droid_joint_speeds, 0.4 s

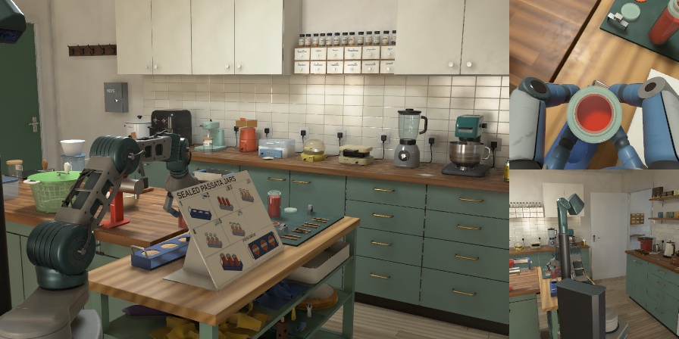R joints -82 27 37 64 -18 46 129, 367 705 152, 12 54 -83, 57 -72 -39, 55, tips 0 -36 157, 37 0 157, 0 38 157, -38 0 157. Torso joints 579. Base. Camera 362 -1028 578, 13 98 -17, 99 -13 1

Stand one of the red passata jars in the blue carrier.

[-0.02, 0.01, 0.05, 0.08, 0.06, -0.13, -0.07, 0.75, 0.000, 0.000, 0.000, 0.000, 0.000, 0.000, -0.003, 0.000, -0.002, 0.000, 0.000, -0.002, 0.000, 0.000, 0.000, 0.000]
